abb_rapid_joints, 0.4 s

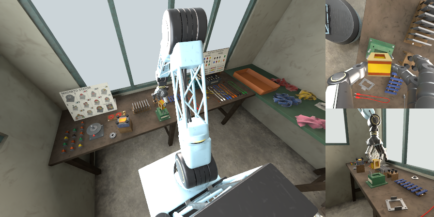R joints 10 31 -1 112 1 36 -22, 653 -115 198, 0 0 -100, 98 17 0, 56, tips 0 -42 176, 30 96 176, 0 37 178, -30 98 175. Torso joints 557. Camera 11 171 925, 59 -27 -76, -42 -91 0
MoveAbsJ [10.1,31.3,-1.0,112.4,0.6,36.2,-21.5], vmax, fine, tool0;
g_MoveTo 55.7;
Set_thumb [0.0,-41.5,175.6];
Set_index [30.3,95.6,175.7];
Set_middle [0.0,37.4,177.7];
Set_ring [-30.3,98.0,175.4];
Set_torso [557.0];

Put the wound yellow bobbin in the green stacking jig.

MoveAbsJ [9.0,34.9,-3.7,112.3,3.7,32.9,-12.9], vmax, fine, tool0;
g_MoveTo 40.7;
Set_thumb [0.0,-16.0,168.7];
Set_index [30.3,95.3,175.8];
Set_middle [0.0,0.4,165.3];
Set_ring [-30.3,98.2,175.2];
